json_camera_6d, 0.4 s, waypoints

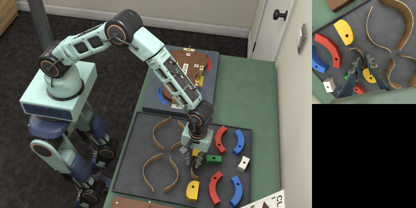R 141 216 1282, 0 67 75, -92 -29 26, 19. Base. Camera 1150, 0 -66 -75
{"arm": {"position": [0.141, 0.216, 1.282], "rotation": [-0.387, 0.687, -0.614, -0.922, -0.288, 0.259], "gripper": 0.019}, "base": [0.000, 0.000, 0.000]}

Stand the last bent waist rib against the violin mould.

{"arm": {"position": [0.141, 0.217, 1.283], "rotation": [-0.388, 0.687, -0.614, -0.922, -0.288, 0.259], "gripper": 0.000}, "base": [0.000, 0.000, 0.000]}
